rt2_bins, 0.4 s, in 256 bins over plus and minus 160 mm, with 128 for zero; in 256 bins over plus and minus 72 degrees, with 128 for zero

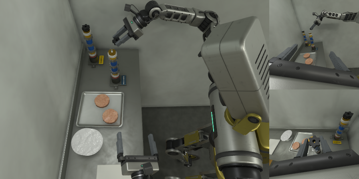R 505 -375 292, 74 35 -57, 42 -91 0, 38. L 370 68 265, 25 -97 -7, -89 -20 -41, 110. Base. Camera 344 304 930, 6 -54 -84, -99 -11 0

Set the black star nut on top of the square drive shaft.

0 117 133 122 128 128 128 254 128 128 128 128 128 128 0 128 128 128
